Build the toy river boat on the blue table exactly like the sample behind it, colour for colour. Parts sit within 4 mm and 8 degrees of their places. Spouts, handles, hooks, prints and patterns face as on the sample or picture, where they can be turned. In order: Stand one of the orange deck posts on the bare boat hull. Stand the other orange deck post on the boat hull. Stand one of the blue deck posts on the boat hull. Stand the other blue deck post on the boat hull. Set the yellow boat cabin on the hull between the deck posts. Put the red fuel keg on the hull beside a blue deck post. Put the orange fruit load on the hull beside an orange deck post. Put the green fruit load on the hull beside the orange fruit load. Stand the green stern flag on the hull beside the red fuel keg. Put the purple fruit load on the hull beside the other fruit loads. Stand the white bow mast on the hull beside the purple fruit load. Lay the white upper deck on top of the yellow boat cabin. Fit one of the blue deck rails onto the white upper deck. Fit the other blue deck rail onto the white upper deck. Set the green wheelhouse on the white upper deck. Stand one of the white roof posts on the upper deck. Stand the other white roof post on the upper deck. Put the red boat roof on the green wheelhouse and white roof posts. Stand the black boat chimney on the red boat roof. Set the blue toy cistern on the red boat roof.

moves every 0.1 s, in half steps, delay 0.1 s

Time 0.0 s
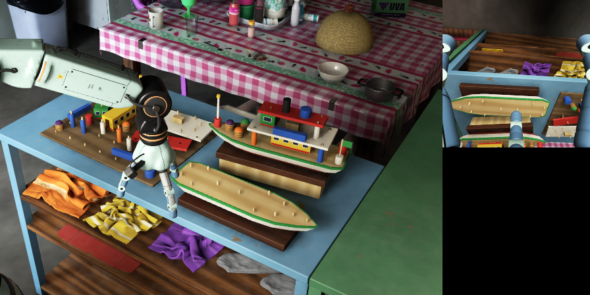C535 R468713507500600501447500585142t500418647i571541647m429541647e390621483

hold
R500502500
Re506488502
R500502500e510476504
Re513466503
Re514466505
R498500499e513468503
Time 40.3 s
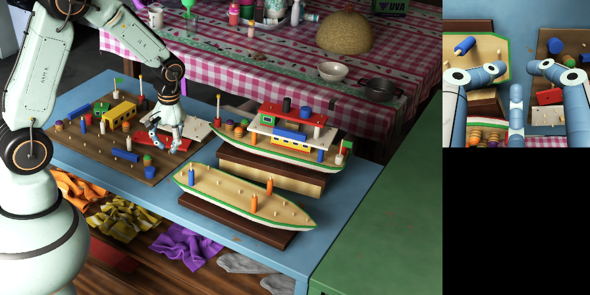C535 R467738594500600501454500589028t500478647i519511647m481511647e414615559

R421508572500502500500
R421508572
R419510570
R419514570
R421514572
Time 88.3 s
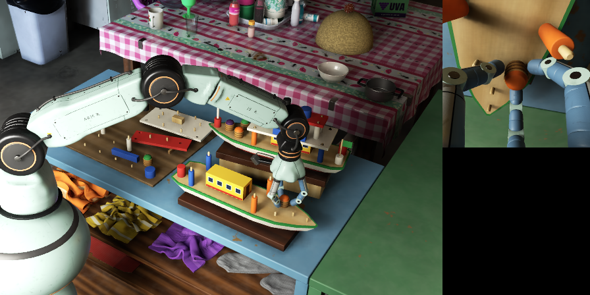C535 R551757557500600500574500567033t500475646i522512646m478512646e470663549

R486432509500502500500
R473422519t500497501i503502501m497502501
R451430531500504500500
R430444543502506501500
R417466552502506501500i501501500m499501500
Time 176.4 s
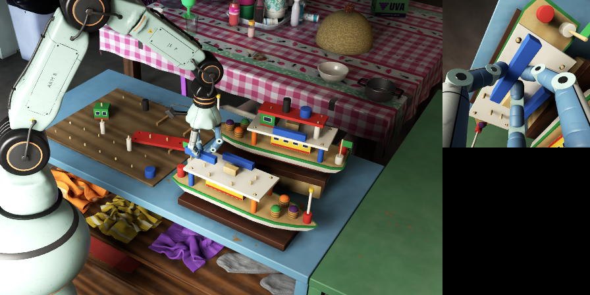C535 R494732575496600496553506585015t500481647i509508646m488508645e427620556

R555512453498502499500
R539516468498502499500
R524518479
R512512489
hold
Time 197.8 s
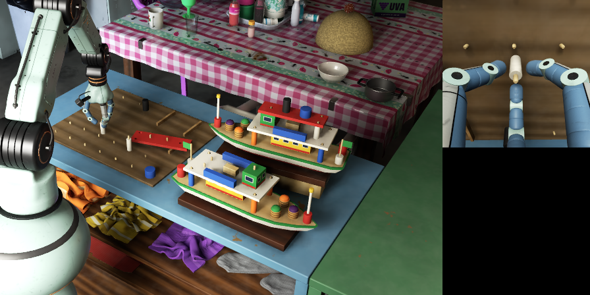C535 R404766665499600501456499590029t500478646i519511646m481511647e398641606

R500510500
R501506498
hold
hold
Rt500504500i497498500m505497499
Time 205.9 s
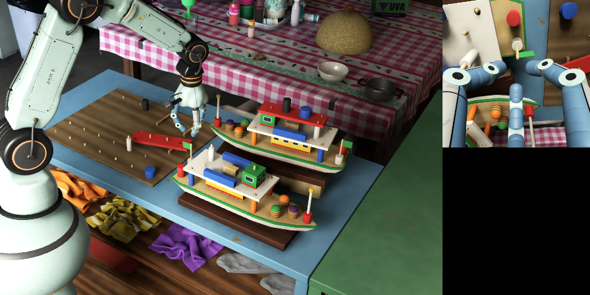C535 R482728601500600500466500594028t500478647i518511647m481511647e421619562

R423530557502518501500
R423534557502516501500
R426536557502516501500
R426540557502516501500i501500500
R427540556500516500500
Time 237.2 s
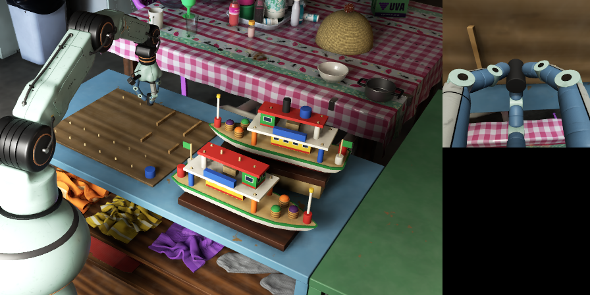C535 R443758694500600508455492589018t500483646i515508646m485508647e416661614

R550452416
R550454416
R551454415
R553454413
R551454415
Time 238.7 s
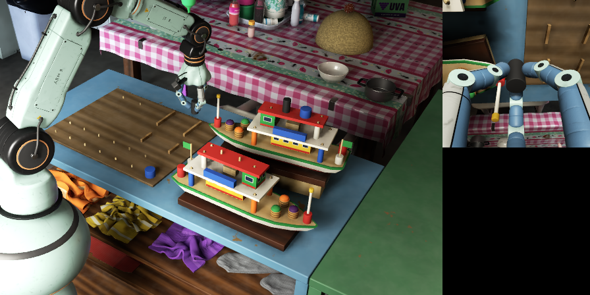C535 R487722622500600508455493589018t500483646i515508646m485508647e425623570

R554492409
R554492409
R555492407
R555492407
R557494409
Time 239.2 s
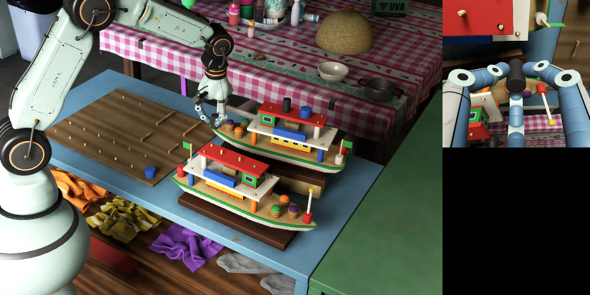C535 R502719596500600508454493589018t500483646i515508646m485508647e429622560

R557496409497498500500
R549498418
R541502432
R529508451
R518514471
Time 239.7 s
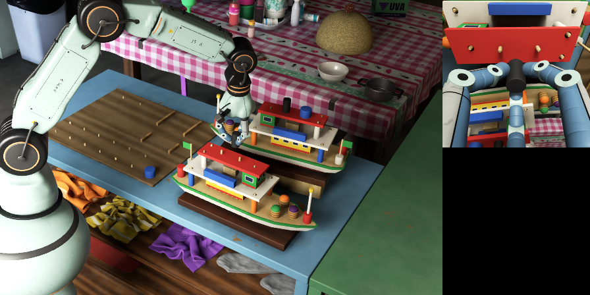C535 R516718573500600507454494588018t500483646i515508646m485508647e437625552

R509510487
hold
hold
hold
R500502500
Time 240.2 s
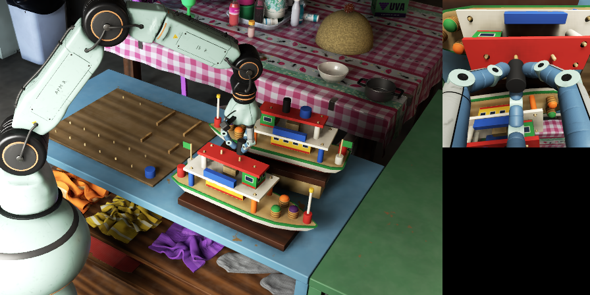C535 R519720569500600507454494588018t500483646i515508646m485508647e439626551

R500506500
R499508502
R499508502
R500508500
R500508500
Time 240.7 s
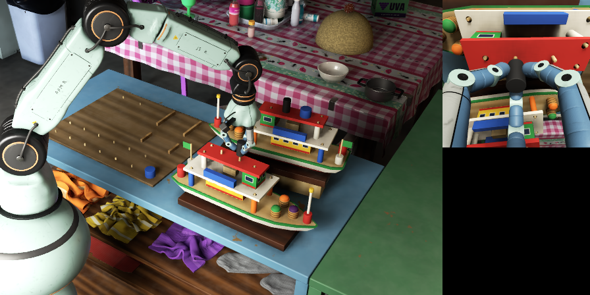C535 R519722570500600507454494588018t500483646i515508646m485508647e440627551

R500508500t500509496i490495495m510493494
R500510500
R500510500
R500510500
R500508500
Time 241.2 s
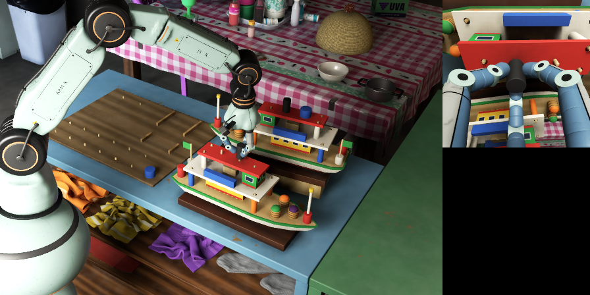C535 R519724570500600507454494589018t500483646i514508646m485508646e441627551

R500508500
R497510500
R497510500
R500506500
hold
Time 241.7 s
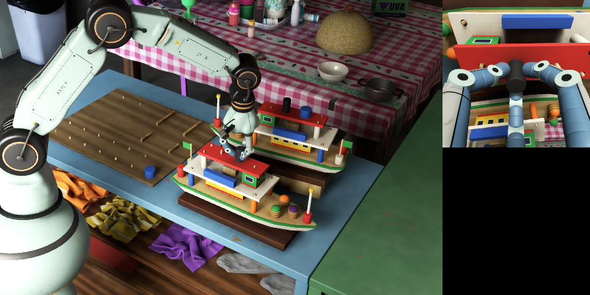C535 R518727570500600506454494589018t500483646i514508646m485508646e441628552

hold
R500502500t500507497i493496497m508495496
Rt500502499i498498499m503498499
Rt500499500i501500500m499500500
Rt500497500i503502500m497501500
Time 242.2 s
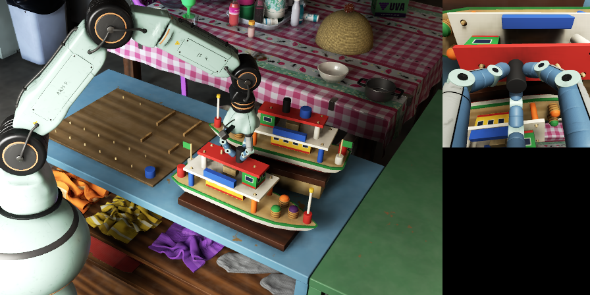C535 R518727570500600507454494589019t500482646i515509647m485509647e441628552

Rt500496500i503502500m496502500
Ri503502500
hold
Rt500499500m499501500
R500496500
R500478500
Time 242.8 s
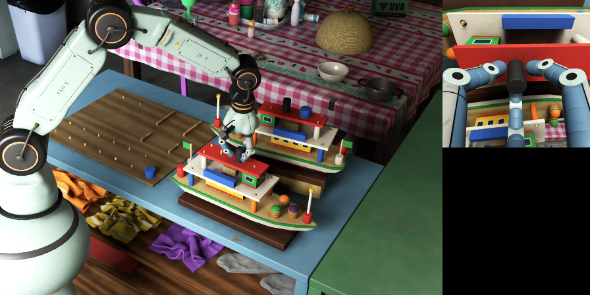C535 R518727570500600507454494589028t500478646i519511647m481511647e441628552

R497460503t500494500i505503500m495503500
R481446510t500492500i507504500m493504500
R459444522499500502500m494504500
R434468535
R418496548497502500500i502501500
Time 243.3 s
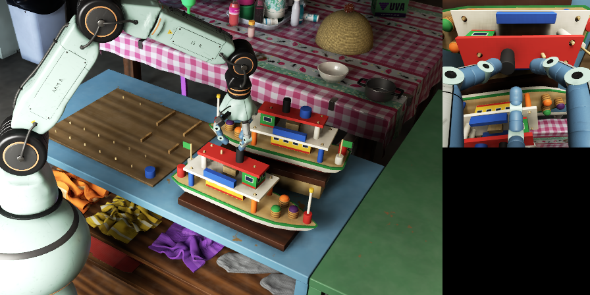C535 R514717572500600506454495589041t500471646i524514647m475514647e435623552

R411516550
R411524550499500502500
R412530548499500502500
R414534547499500502500
R418542545499500502500
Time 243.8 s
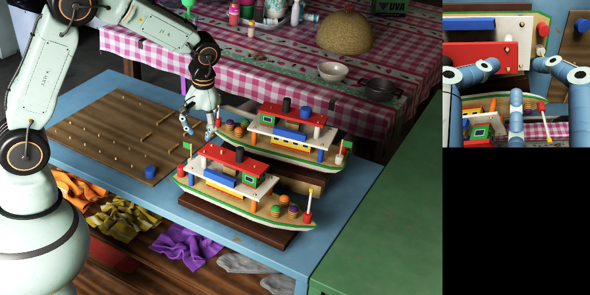C535 R490721585500600504455497589044t500470646i526515647m474515647e420616555

R421550545499500502500
R423560542499500502500
R430564537499500502500
R438574534499500502500
R444582530
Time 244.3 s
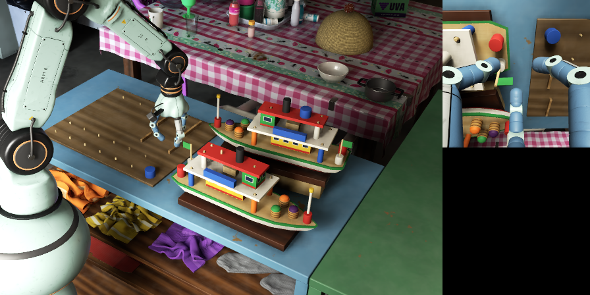C535 R469735596500600502455498589044t500470646i526515647m474515647e415615559

R448586529499502502500
R449582527
R456572523500500500500
R464562519
R471548515
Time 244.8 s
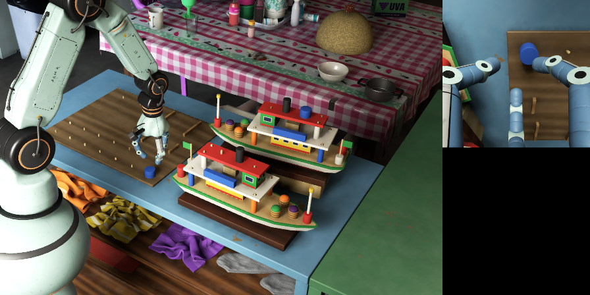C535 R455757604499600500456500590044t500470646i526515647m474515647e420622572

R479534511
R490518505
hold
hold
hold
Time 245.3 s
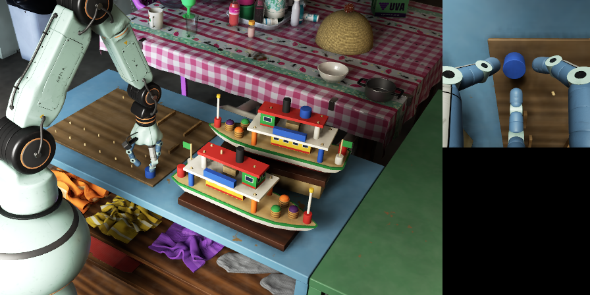C535 R450766606499600500456499590044t500470646i526515647m474515647e422626577

R503510503
R507520504
R507526504
R503528503
R500522500
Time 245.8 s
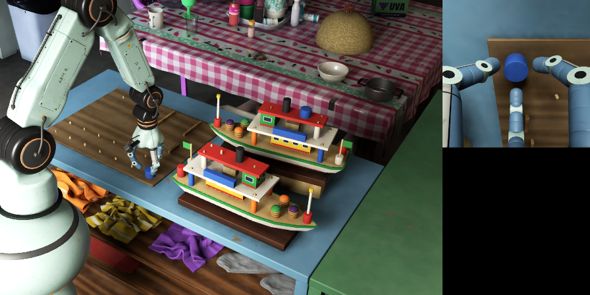C535 R451769607499600500456499590044t500470646i526515647m474515647e425629580

R500514500
R500508500
hold
hold
Rt500505500i495497500m505497500
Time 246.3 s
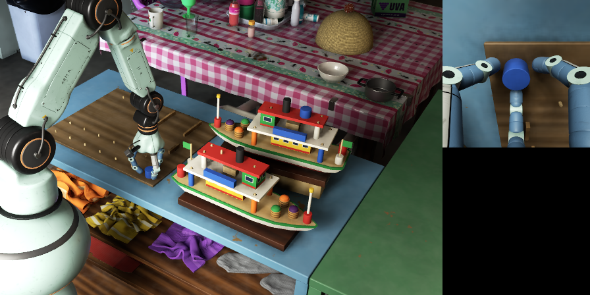C535 R451773607499600501456499590044t500470646i526515647m474515647e427631582

hold
Rm505497500
Rt500505500i495497500m505497500
Ri495497500m505497500
Rt500504500i495497500m505497500
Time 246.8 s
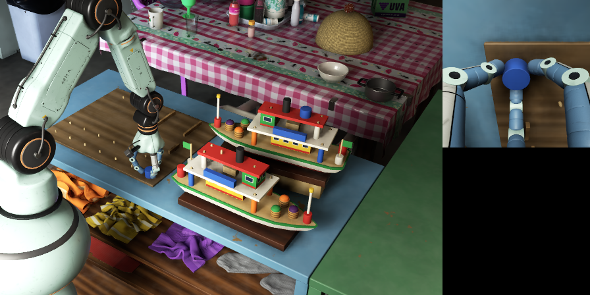C535 R451773607499600501456499590031t500476647i521512647m480512647e427631582

Rt500502499i497498498m503498498
Rt500505498i493496496m507496496
Rt500508496i489494494m511494494
Rt500509496m512494494
Rm511494495
Rt500508497i489494495
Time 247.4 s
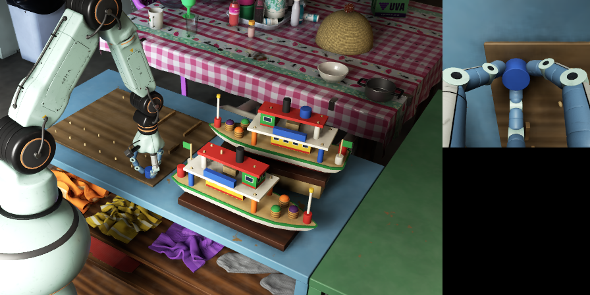C535 R451773607499600501456499590028t500478646i519511646m481511646e427631582

hold
hold
R501478498
R507454495
R521432489
R536418481
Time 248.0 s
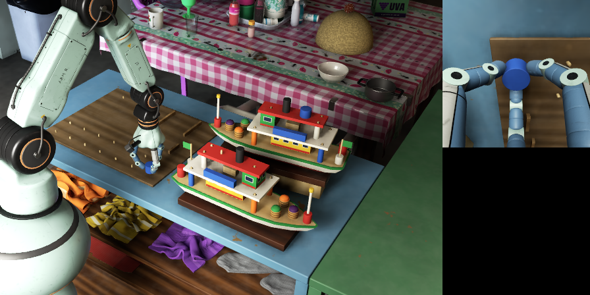C535 R452766606499600501456499590028t500478646i519511646m481511646e425628579

R545414476
R552410474
R555408471
R556410470
R563418468498498499500
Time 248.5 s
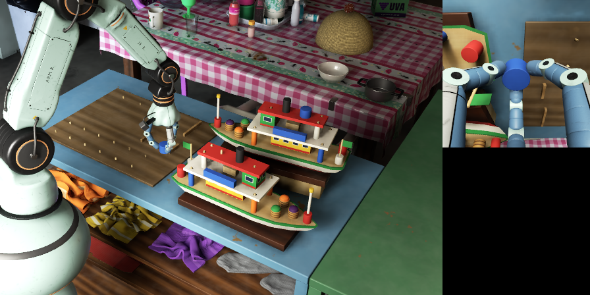C535 R466741599499600501456499590028t500478646i519511646m481511646e417618564

R570430463
R578438460
R584444456
R588456452497498500500
R588470452
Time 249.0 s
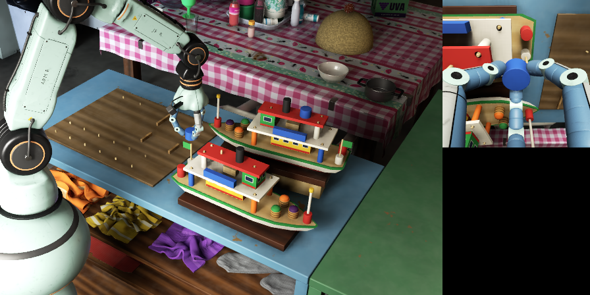C535 R487723588500600501454499589028t500478646i519511646m481511646e418616557

R581484457
R570496463
R549508474
R531516482
R514512493
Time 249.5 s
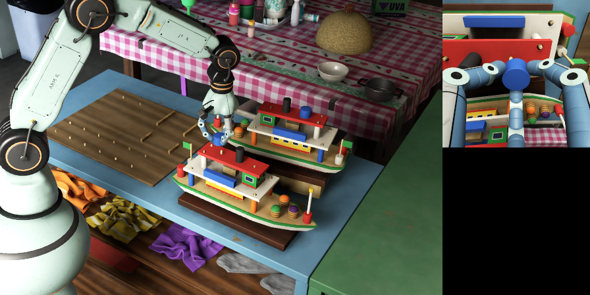C535 R505721578499600500454500589028t500478646i519511646m481511646e430621555

R504504498
hold
hold
R498502499
R498506499
R500510500
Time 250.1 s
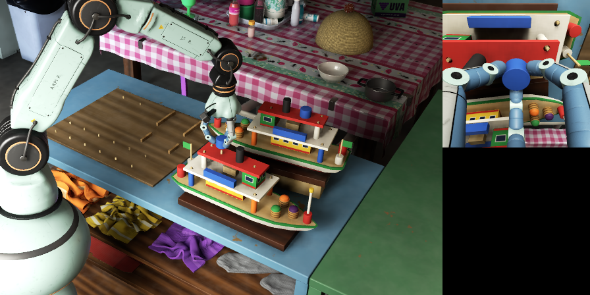C535 R506722577500600500454500589028t500478646i519511646m481511646e432622555

R499510502
R499510502
R500508500
R500508500
R500508500
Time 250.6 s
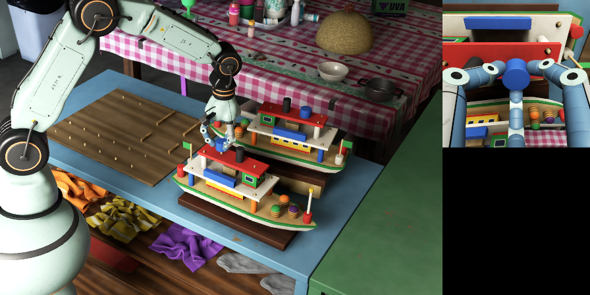C535 R506725578500600500454500589028t500478646i519511646m481511646e432623555

R500510500
R500510500
R500510500
R500508500
R500508500
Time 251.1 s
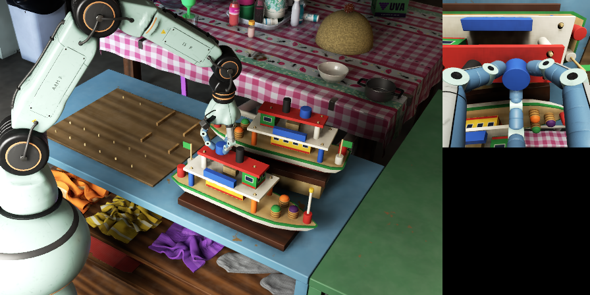C535 R506728578500600500454500589028t500478646i519511646m481511646e433623556

R500510500
R500508500
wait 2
Rt500506498i492495497m508496497
Rt500502499i497498499m503499499
Rt500499500i501501500m499501500
R500502500t500497500i503502500m497501500
Rt500496500i503502500m497502500
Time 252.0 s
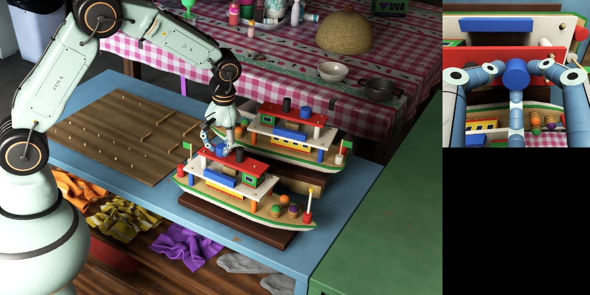C535 R506729578500600500454500589030t500477646i520511647m480511647e434624556

Rt500497500
Ri502501500m498502500
Rm498501500
R500496500
R498480499
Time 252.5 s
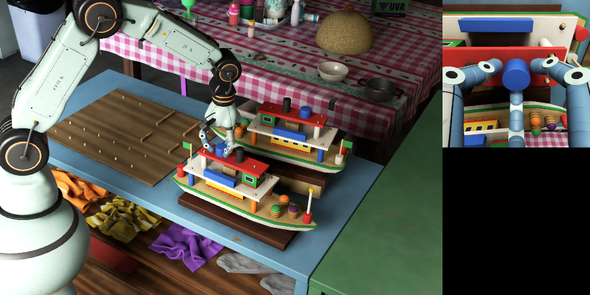C535 R506729578500600500454500589038t500473646i523513647m477514647e434624556

R496460499t500494500i505503500m495503500
R483442493t500492500i507504500m494504500
R467430487
R446430479m497502500
R436434476
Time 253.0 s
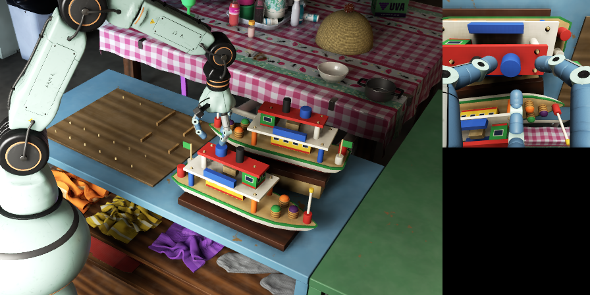C535 R501716575500600500454500589052t500466646i530517647m471517647e426619554

R439444478
R448454481
R458466484
R470478489
R484488494
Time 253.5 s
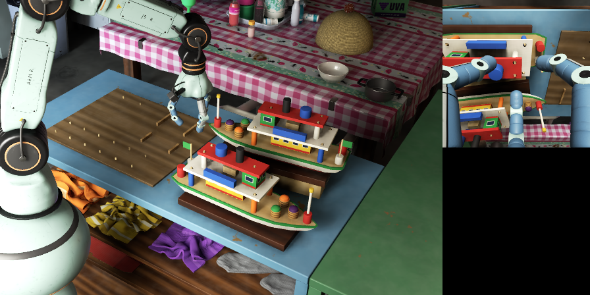C535 R486703570500600500454500589054t500465646i530518647m470517647e408611548

hold
hold
hold
hold
hold
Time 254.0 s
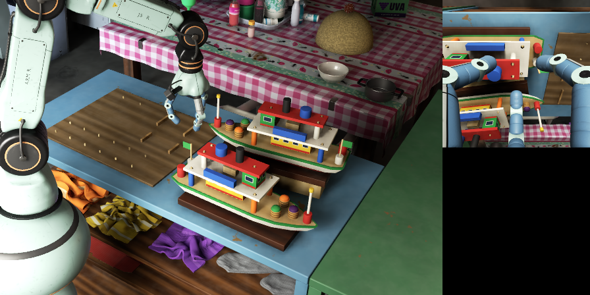C535 R485702569500600500454500589054t500465646i530518647m470518647e406611547

hold
hold
hold
hold
hold
